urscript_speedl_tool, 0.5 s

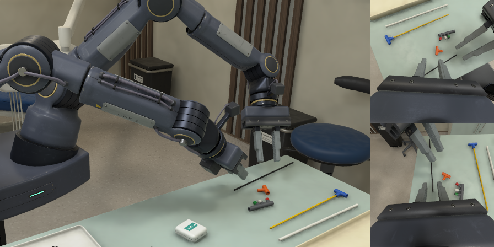R 138 462 927, 53 69 49, 68 0 -73, 26. L 220 448 983, 7 82 -57, -99 0 -12, 30. Camera 513, 2 35 94, 100 -4 0

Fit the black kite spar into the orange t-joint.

speedl(in_tool([-0.001, -0.001, 0.057, 0.00, 0.00, 0.00]), a=5) # right
rq_move(195) # right
speedl(in_tool([0.000, 0.000, 0.000, 0.00, 0.00, 0.00]), a=5) # left
rq_move(185) # left
